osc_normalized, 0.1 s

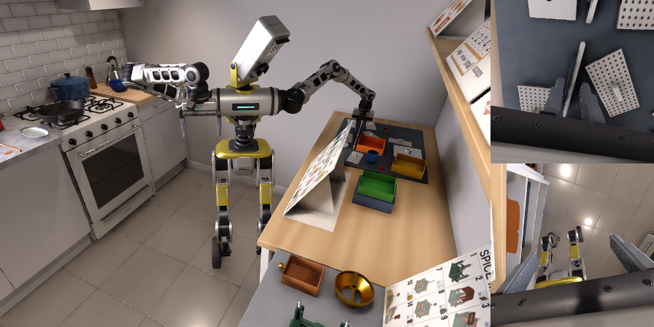R 364 -173 1185, 0 0 -100, 0 -100 0, 110. L -174 685 917, 0 0 -100, 49 87 0, 24. Base. Camera 1286 -83 1632, -84 6 -53, 7 100 0

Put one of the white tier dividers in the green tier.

[0.000, 0.000, 0.000, 0.000, 0.000, 0.000, -1.00, 0.003, -0.002, -0.006, 0.000, 0.000, 0.000, 0.56, 0.000, 0.000, 0.000]
